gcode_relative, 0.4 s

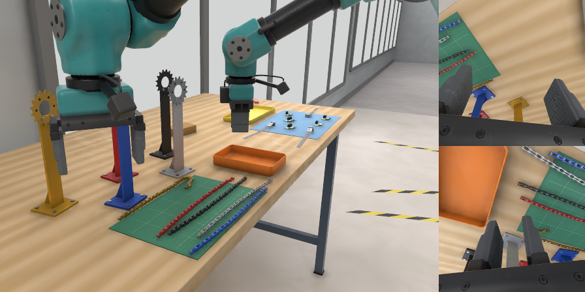R 702 -159 136, 0 0 -100, -56 83 0, 28. L 689 276 189, 0 0 -100, 56 83 0, 94. Camera 276 618 377, 50 -81 -32, -85 -53 1

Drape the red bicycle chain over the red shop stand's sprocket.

T1 G91 G1 X-0.7 Y54.4 Z-36.5 A0.0 B-0.4 C28.3 S25.2
T2 G91 G1 X-12.4 Y2.8 Z18.0 A0.0 B-0.1 C-28.1 S94.0
